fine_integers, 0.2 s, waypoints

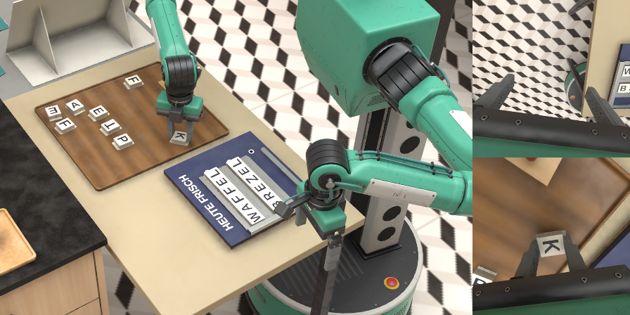R 500 -83 27, 0 0 -100, -80 60 0, 37. L 453 530 252, -1 0 -100, 0 -100 0, 110. Base. Camera 1032 1350 1421, -32 -65 -69, -91 40 4
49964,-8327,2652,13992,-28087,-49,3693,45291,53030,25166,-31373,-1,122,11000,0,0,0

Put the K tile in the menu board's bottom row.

50017,-8239,4520,13997,-28100,-61,2790,45298,53047,25152,-31423,2,15,11000,-2,13,0
